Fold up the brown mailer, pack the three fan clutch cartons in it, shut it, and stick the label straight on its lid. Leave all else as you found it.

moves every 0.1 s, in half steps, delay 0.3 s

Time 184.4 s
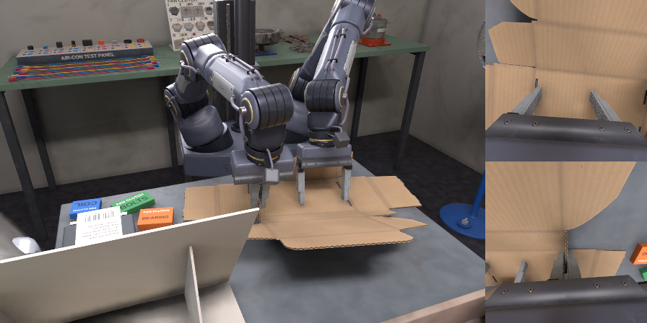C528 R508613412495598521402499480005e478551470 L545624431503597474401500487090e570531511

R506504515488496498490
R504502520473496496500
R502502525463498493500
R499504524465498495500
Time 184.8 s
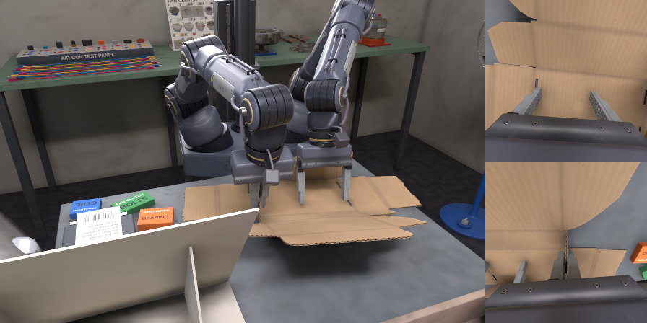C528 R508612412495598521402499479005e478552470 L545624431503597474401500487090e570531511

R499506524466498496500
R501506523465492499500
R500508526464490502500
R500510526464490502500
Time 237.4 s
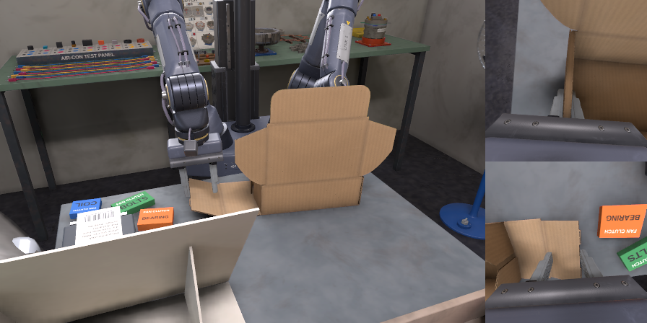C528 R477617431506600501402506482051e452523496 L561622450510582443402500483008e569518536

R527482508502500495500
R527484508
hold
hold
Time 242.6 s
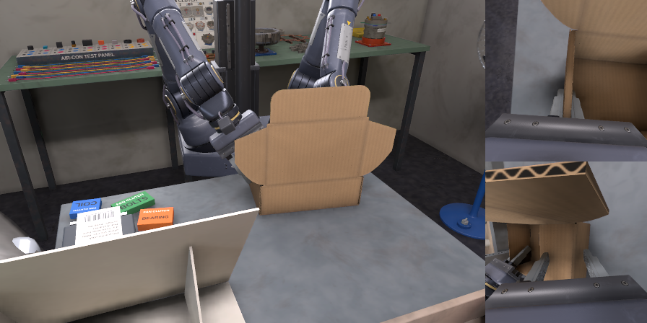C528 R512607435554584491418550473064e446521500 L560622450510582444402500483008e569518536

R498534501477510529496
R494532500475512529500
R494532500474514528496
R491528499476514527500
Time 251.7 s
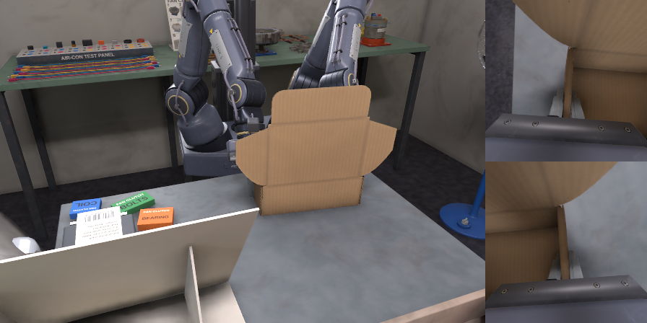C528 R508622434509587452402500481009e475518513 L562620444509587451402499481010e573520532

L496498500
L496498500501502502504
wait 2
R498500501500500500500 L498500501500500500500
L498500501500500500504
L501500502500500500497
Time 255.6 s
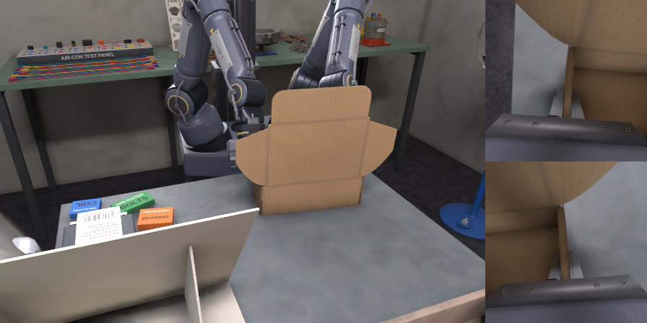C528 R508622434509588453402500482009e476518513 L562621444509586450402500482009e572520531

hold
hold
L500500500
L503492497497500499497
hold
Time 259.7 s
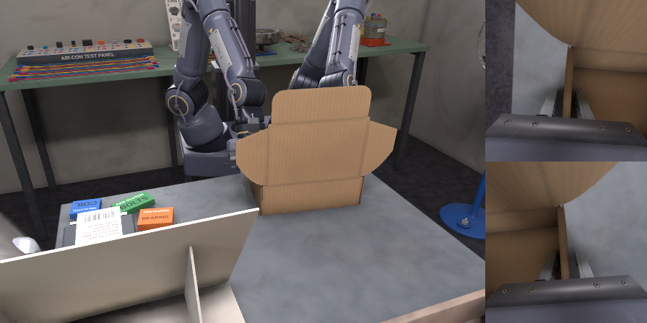C528 R508622434509588454402500482032e475518513 L562621444509586450402500482032e573520531

R499450503e496456501 L499450503e501458502
R499446503e494454502 L499446503e501454504
R501448502e498454501 L498448501e503456501
R500452500e500456500 L498452501e501456497
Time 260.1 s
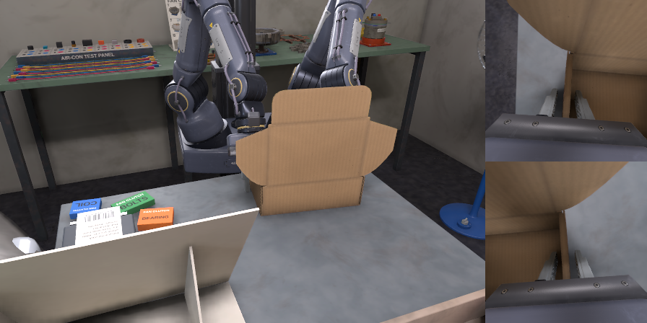C528 R508617434509588453402500482032e475514514 L562616444509586450402500482032e573516532

R498454501e502456499 L498454501e499456498
R498456501e502456499 L501456502e499456498
R499458503e501458497 L501458502e499458498
R501458502e501458497 L499458503e501458497
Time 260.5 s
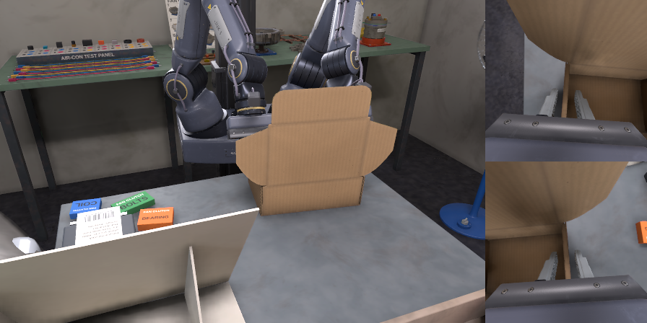C528 R508608434509588453402500482032e474504514 L562607444509586450402500482032e573506532

R499454503e499456498 L499454503e499456498
R498454501e502456499 L499454503e499456498
R498456501e502456499 L499456503e499456496
R499458503e503458497 L498456501e500458496
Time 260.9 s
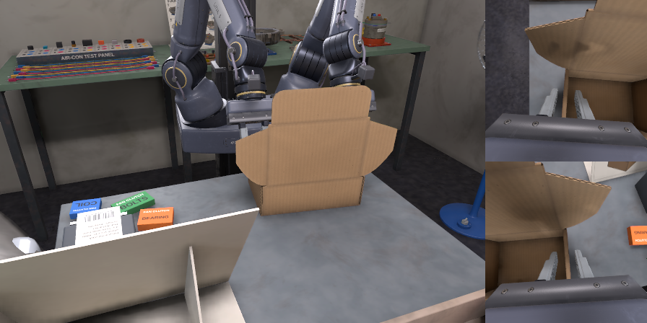C528 R508598434509588453402500482032e474495514 L562597444509586450402500482032e573497532

R499462503e505458496 L498462501e499458492
R499472503e508464493 L501472502e496464491
R498486501 L501486502
hold
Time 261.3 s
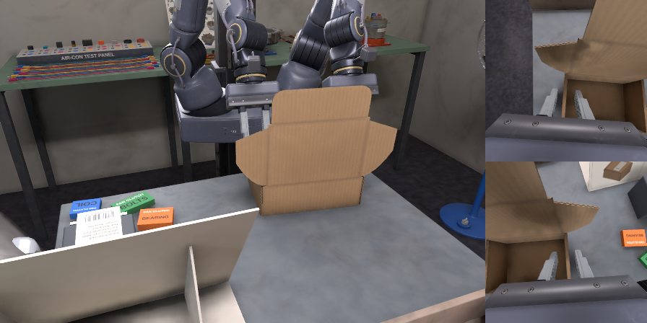C528 R508589434509588453402500482032e474486514 L562588444509586450402500482032e573488532

hold
hold
hold
R462504498502480506540 L517496506499520503528
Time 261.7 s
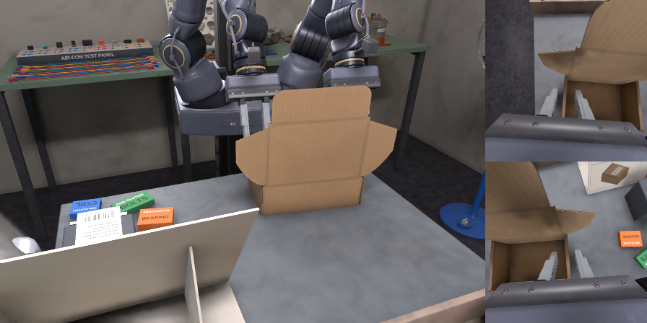C528 R508586434509588453402500482032e475482513 L562584444509586450402500482032e573483531

R423510492506462510540 L538494508496540506500
R403512490510454513540 L549492510493548505500
R407510490508454514538 L547492509493548505500
R408510492508454514500 L547492509495548504500e582530532
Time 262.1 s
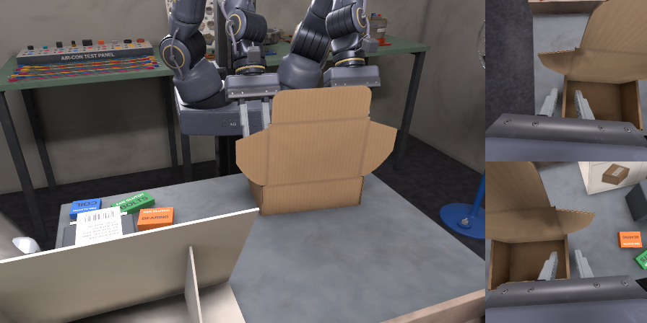C528 R506586434510588454403499477032e472481512 L563584444506586450401499486032e575484532

R404512491508454514500 L551492509493550505500e575534530
R403512490510452513500 L548492511493552505500e573540525
R394514489510450515500 L553492513491556506500e576550523
R390514489510446515500 L554492515492556507500e574554518
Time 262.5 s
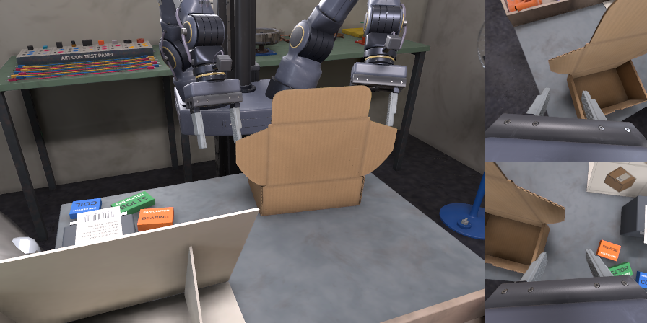C528 R486589431515592464416492447078e451482505 L573583445485584448402495520060e593489540

R390516490509446516500 L547492515494548507500e560550510
R390514489509446516500 L537494511495538504500
R390516490509448516500 L520496507496522501500
R388516489509448516500
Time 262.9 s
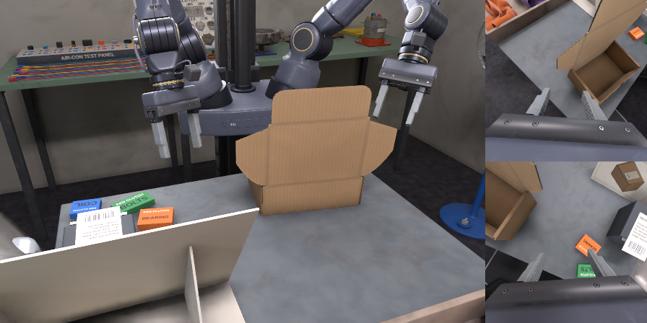C528 R466592429516596476440490420079e437486501 L583581448463580453416493555060e607498545

R386514490509446518500
R385514488509446518500
R392516488509448516500
R399524489509452516500
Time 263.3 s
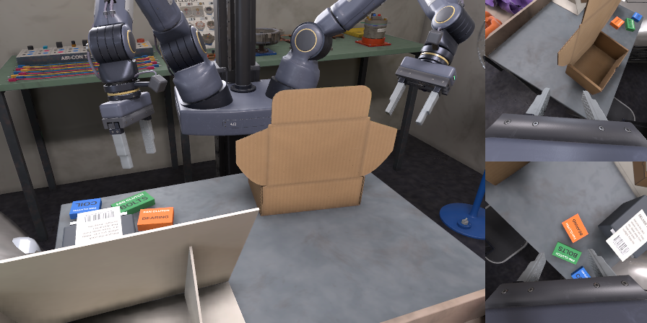C528 R443595426512598487475491404079e429490497 L589581449453578459428493569060e613503545

R416544491507460512500
R444558495506472509500
R473556498
R494540500
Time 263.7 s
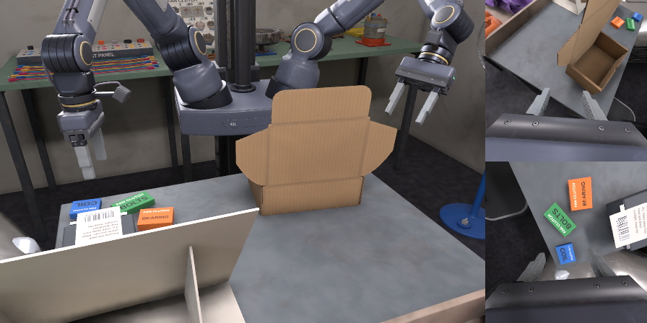C528 R421599424504600497512497401079e423497491 L588581449453578459428493569060e613503545

R501520502498500501500
R501506502
hold
hold
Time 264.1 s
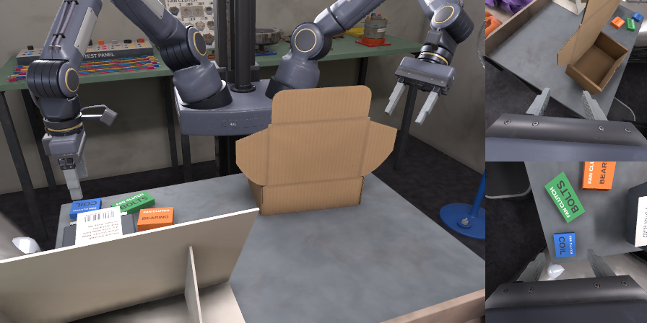C528 R413610423500600500524500403079e421504485 L588581449454578459428493569060e613503545

R499532503500502500497
R497566503500502500496
R498572505500502500500
R499550503
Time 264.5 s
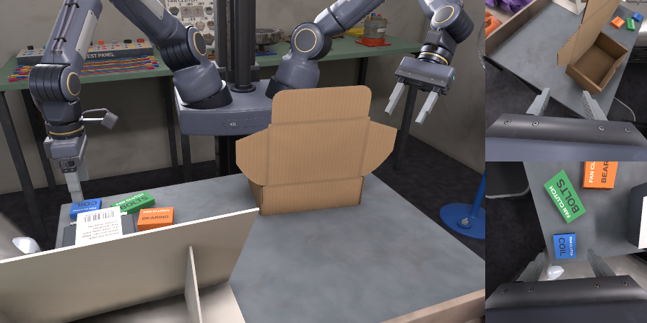C528 R413611422500600500524500403079e420504484 L588581449454578459428493569060e613503545

R499526503500502500497
R499508503500500500500
R501500502500500500497
R501498502
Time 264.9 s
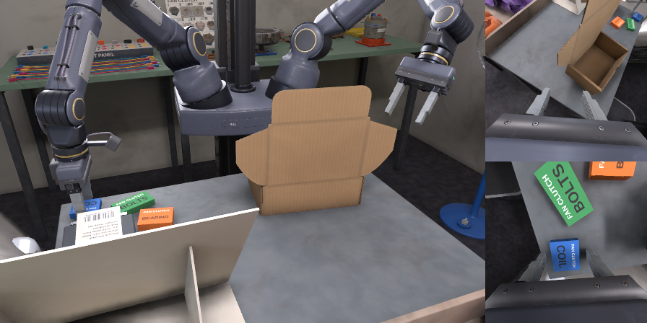C528 R413624423500600500523500403072e419510479 L588581449454578459428493569060e613503545

R501498502500500500497
hold
R501498502498500501497
hold
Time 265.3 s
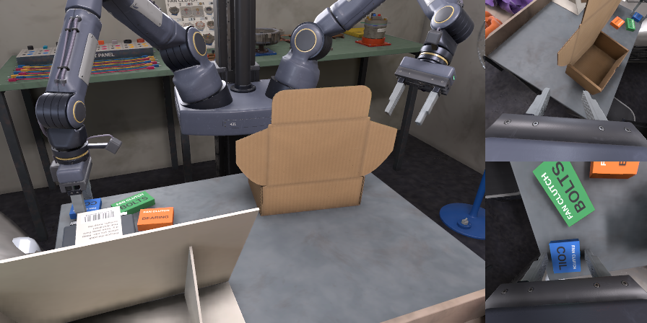C528 R413624423500600500523500403066e419511479 L588581449454578459428493569060e613503545

R500498500500500500497
hold
R499498503500500500497
hold
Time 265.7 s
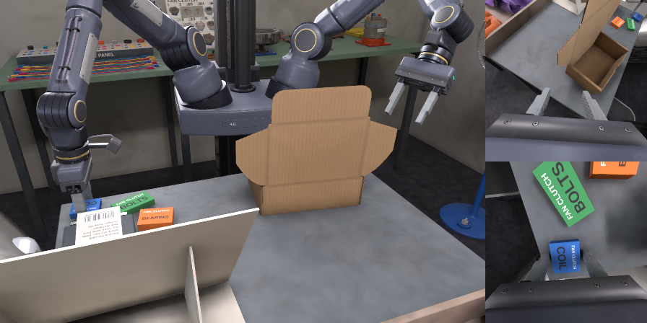C528 R413624423500600500523500403060e419510479 L588581449454578459428493569060e613503545

R499498503500500500497
hold
R501500502500500500497
hold
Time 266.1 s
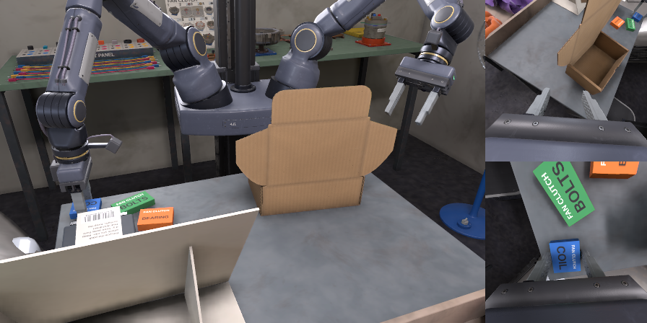C528 R413624423500600500523500403054e419511479 L588581449454578459428493569060e613503545

R501498502500500500497
hold
hold
hold
hold
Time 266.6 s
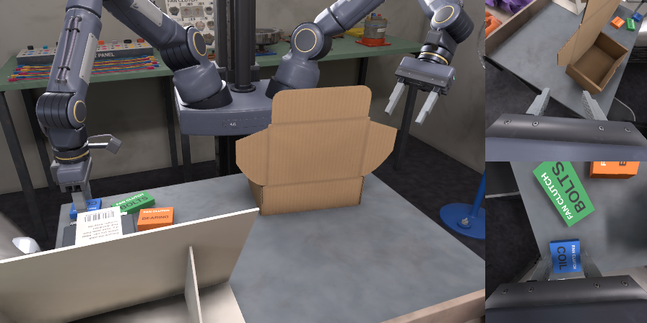C528 R413624423500600500523500403050e419511479 L588581449454578459428493569060e613503545

hold
hold
R499498503
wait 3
R498454501
R501410502
R508384503498502501500
R522396506500508500500
R553422509500520500500
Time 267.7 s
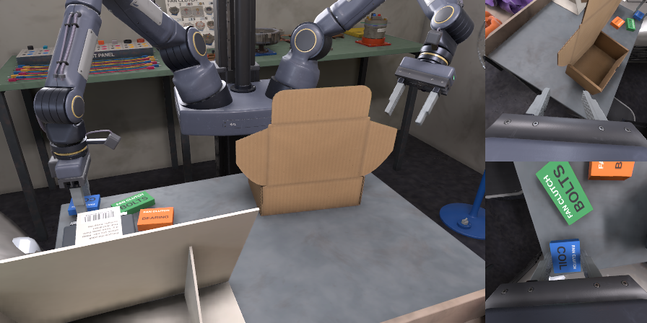C528 R413622423500600500523500403049e419509480 L588581449454578459428493569060e613503545

R583454514502532499500
R602478517502540499500
R604490518500542500500
R609496519499542498500e551482499
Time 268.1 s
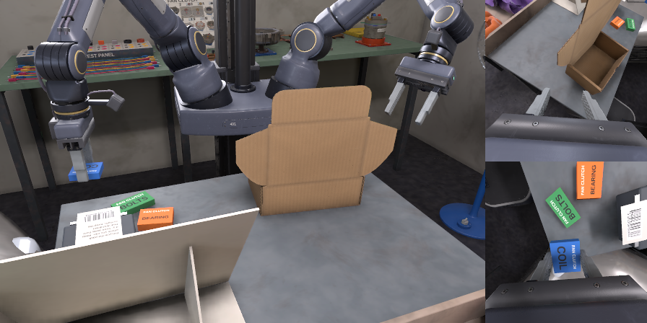C528 R420600424500600500513500401049e423498489 L588581449454578459428493569060e613503545

R609498519499542498500
R611498518500544500500
R608498517500544500500
R611498518500544500500
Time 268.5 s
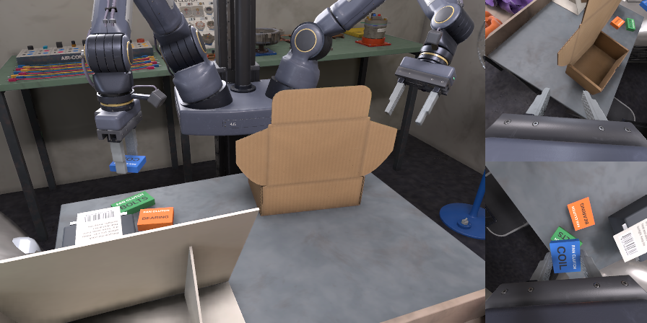C528 R439598427500600500488500401049e432493491 L588581449454578459428493569060e613503545

R609498519500542500500
R609498519501542497500
R608496517501544497500
R608496517500544500500
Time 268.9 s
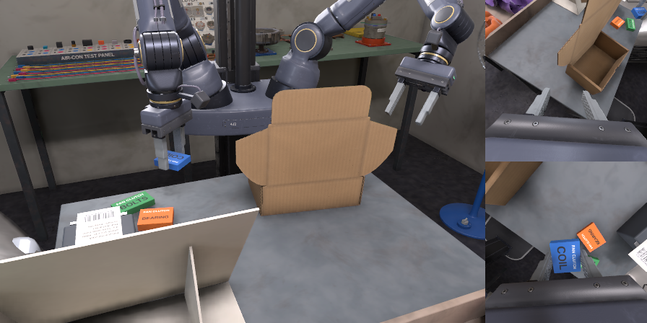C528 R465598431500600500455499411049e443491490 L588581449454578459428493569060e613503545

R611498518500544500500
R609498519499542498500
R609498519499542498500
R608498517500544500500
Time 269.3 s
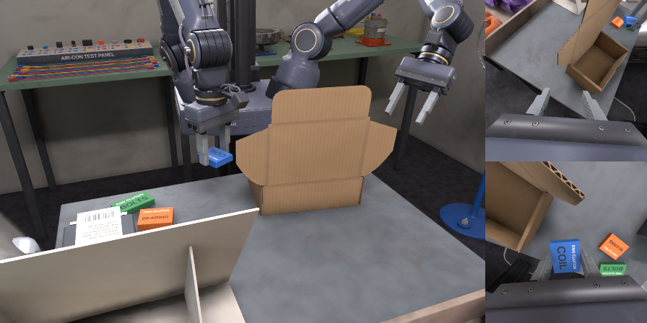C528 R487598434500600500430500428049e456491489 L589581449454578459428493569060e613503545

R606498517500544500500
R609498519499544498500
R602504517499540498500
R586534515499534498500
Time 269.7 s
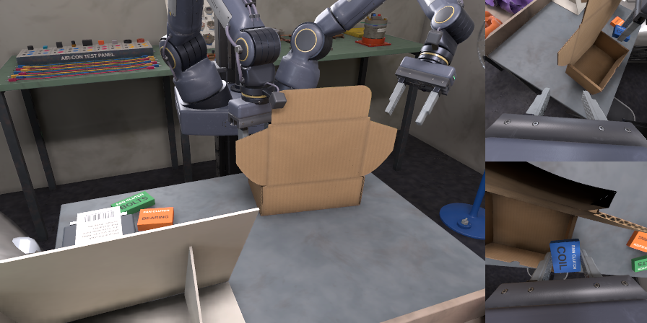C528 R507598437500600500414500450049e471493489 L589581449453578459428493569060e613503545

R562566509500524500500
R533592506502514499500
R510598503
R496584501
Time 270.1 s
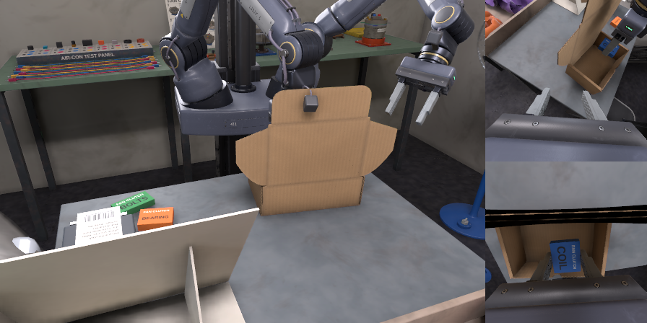C528 R530602440500600500402500478049e486497490 L589581449453578459428493569060e613503545

R496560501497500499511
R498532501
hold
hold
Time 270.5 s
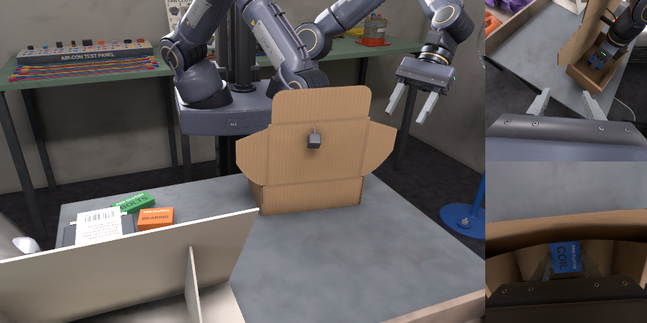C528 R533620441500600501402500482049e494507485 L589581449453578459428493569060e613503545

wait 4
R496498501
hold
hold
hold
R498456501
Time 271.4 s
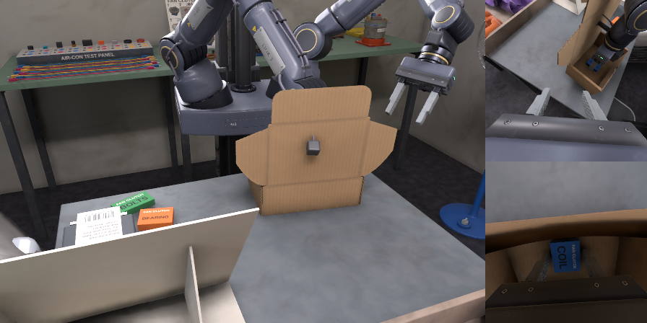C528 R533623441500600499402500482060e496509484 L589581449453578459428493569060e613503545

R496414500
R488390498
R477402496500500500535
R450424483
R420454474502502499500
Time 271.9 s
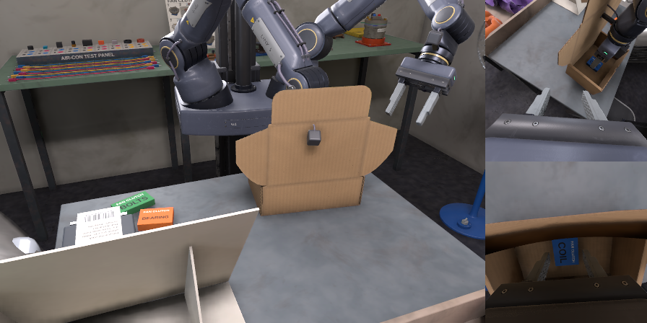C528 R533617440500600499402500482060e493505486 L589581449453578459428493569060e613503545

R400482467
R398494466500502500500
R396500467
R396500467500502500500
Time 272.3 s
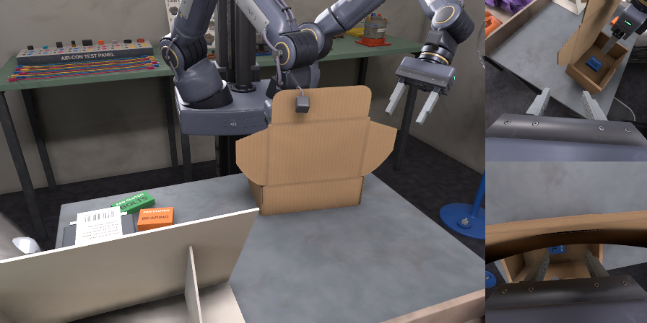C528 R524599437500600499402500483072e483496489 L589581449453578459428493569060e613503545

R395498465500504500500
R395498465
R398500466e461504488
R398500468500502500500
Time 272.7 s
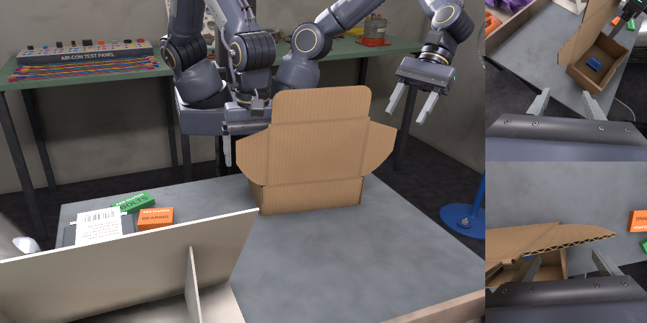C528 R506598431501600500401501483095e471494487 L589581449453578459428493569060e613503545

R400498467
R398498466498504501500
R398502466
R403508468501502502500
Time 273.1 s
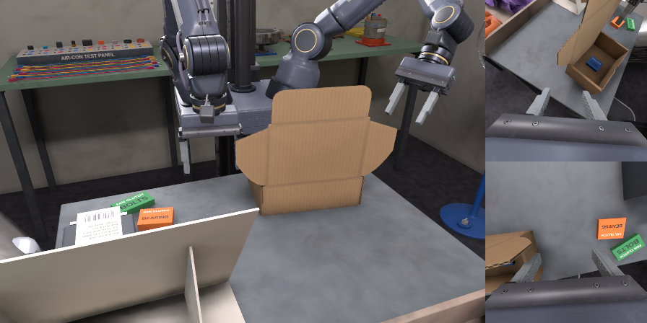C528 R482599423501600500401501485095e462495484 L589581449453578459428493569060e613503545

R423530475
R445550481500502500500
R473554492
R488544498
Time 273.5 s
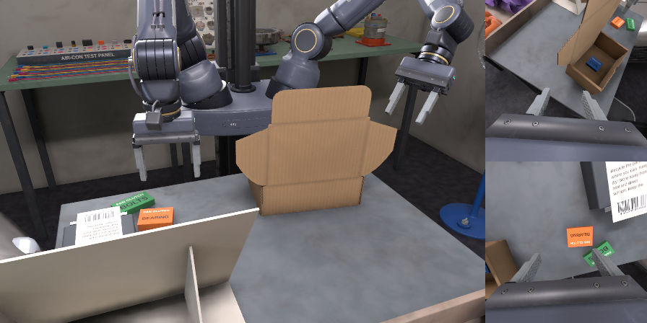C528 R464599416501600499401500487095e453497481 L588581449453578459428493569060e613503545

R499524503
hold
R501498502
hold
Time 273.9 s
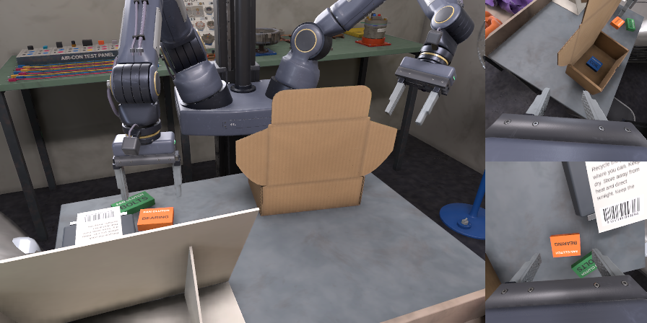C528 R454609413500600500401500488095e451503475 L588581449453578459428493569060e613503545

R499504503500500500497
R498534505500498500496
R499566507
R498570505
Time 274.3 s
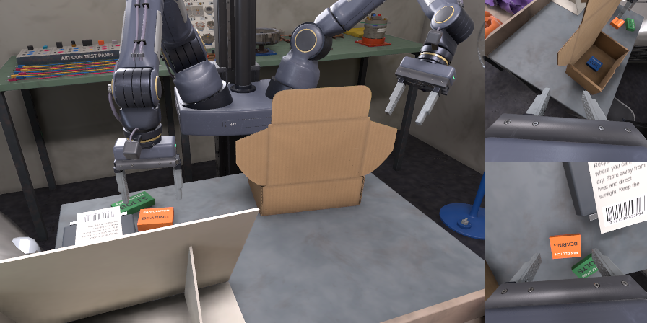C528 R454610413500600500401500488095e451503475 L588581449453578459428493569060e613503545

R499550503
R499526503498500501497
hold
hold
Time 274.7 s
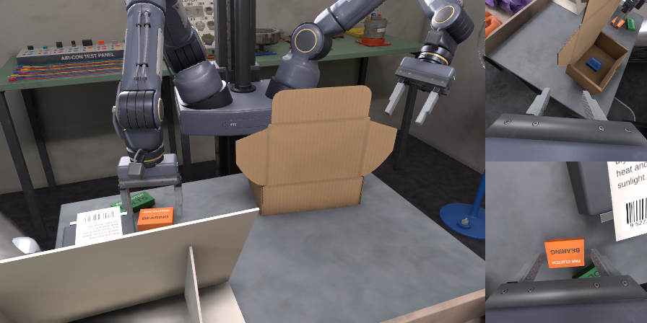C528 R454622414500600500401500487091e451508471 L588581449453578459428493569060e613503545

R499498503500500500497
hold
R501498502500500500497
hold
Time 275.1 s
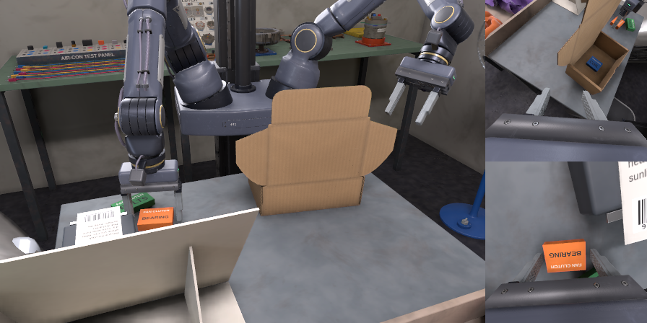C528 R454624414500600500401500487085e452510470 L588581449453578459428493569060e613503545

R498498501500500500497
hold
R498500501499500498497
hold
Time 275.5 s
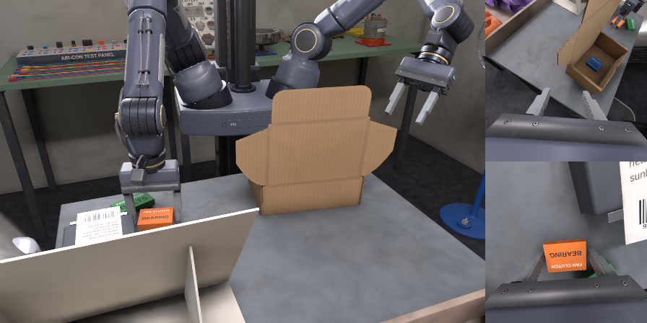C528 R454624414500600500401500487079e452510470 L588581449453578459428493569060e613503545

R499498503500500500497
hold
R501498502500500500497
hold
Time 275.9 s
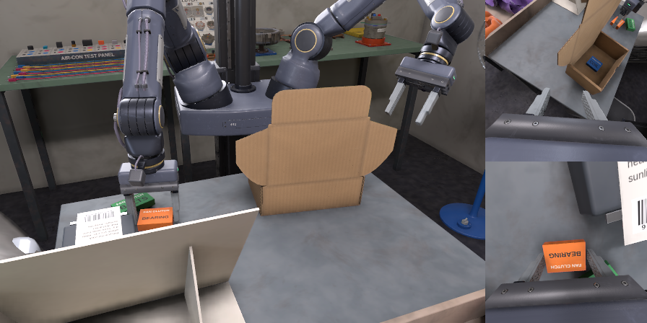C528 R454624414500600500401500487073e451510470 L588581449453578459428493569060e613503545

R498500501500500500497
hold
hold
R499500503
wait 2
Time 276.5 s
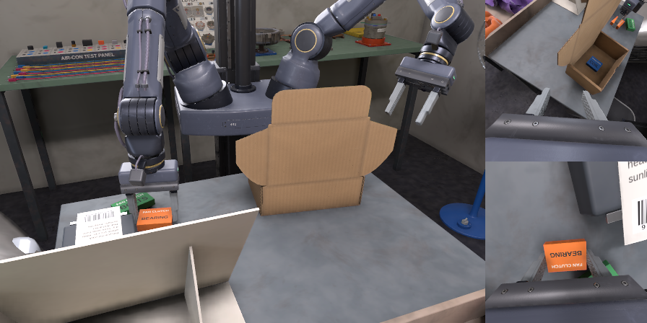C528 R454624414500600500401500487070e451510470 L589581449453578459428493569060e613503545

R499454503
R501410502
R508382503498496501500
R521392509500490500500
R551422518500474500500
R581452525500460500500
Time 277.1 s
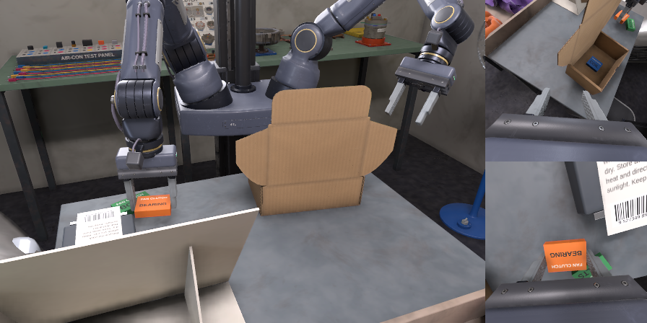C528 R454613414500600500401500487070e451505473 L588581449453578459428493569060e613503545

R602478532500450500500
R607490535500448500500
R605498535500448500500
R605498535502448499500
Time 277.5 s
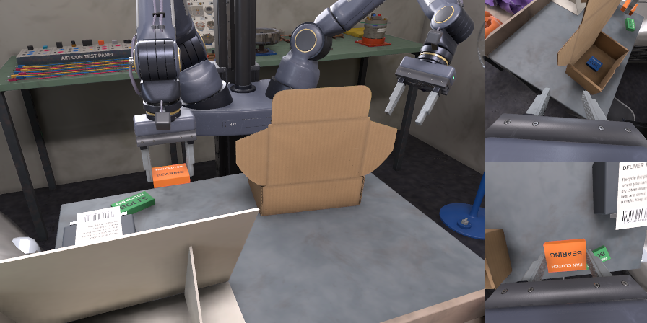C528 R466598418500600499406500467070e452497482 L588581449453578459428493569060e613503545

R607498536502446499500
R607496536500448500500
R605496535499448498500
R605498535499448498500
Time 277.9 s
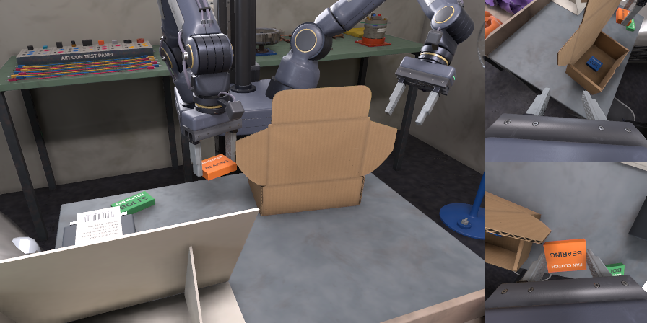C528 R488598425500600500425500434070e459495483 L589581449453578459428493569060e613503545

R602498534500448500500
R605500535500448500500
R607500535500446500500
R605498535500448500500
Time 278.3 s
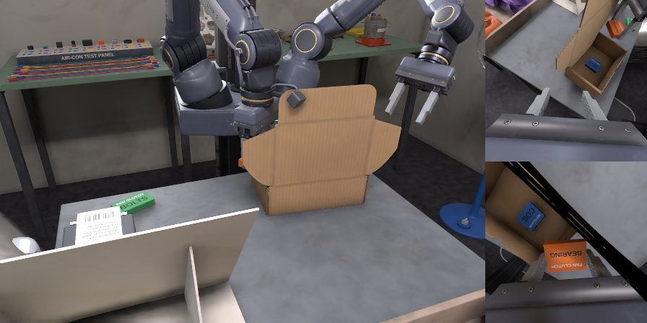C528 R508597431500600500450500413070e467496483 L589581449453578459428493569060e613503545

R602496534500450500500
R600504533499450498500
R586532530499456498500
R560564521500470500500
